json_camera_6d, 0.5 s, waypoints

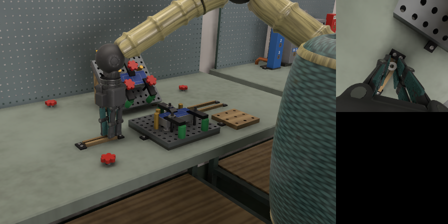R -182 57 1112, -4 94 34, 78 25 -58, 19. Base. Camera 489, 3 -93 -36
{"arm": {"position": [-0.182, 0.057, 1.112], "rotation": [0.628, -0.242, 0.740, 0.777, 0.248, -0.578], "gripper": 0.019}, "base": [0.000, 0.000, 0.000]}

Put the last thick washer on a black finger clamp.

{"arm": {"position": [-0.175, 0.031, 1.104], "rotation": [0.626, -0.244, 0.740, 0.778, 0.250, -0.576], "gripper": 0.000}, "base": [0.000, 0.000, 0.000]}
